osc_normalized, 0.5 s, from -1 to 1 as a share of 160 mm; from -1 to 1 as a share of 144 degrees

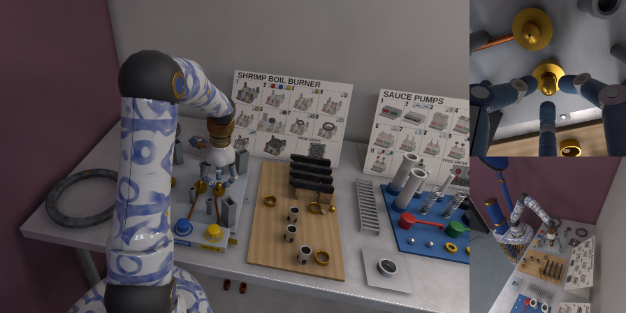R 499 -33 63, 0 0 -100, 69 -72 0, 25, tips 0 -21 146, 18 11 146, -18 10 146. Base. Camera -159 -168 701, 77 11 -62, 18 -98 6

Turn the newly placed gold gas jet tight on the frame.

[0.003, 0.000, -0.001, -0.002, 0.001, 0.433, 0.65, 0.000, 0.000, 0.000, 0.000, 0.000, 0.000, 0.000, 0.000, 0.000, 0.000, 0.000, 0.000]
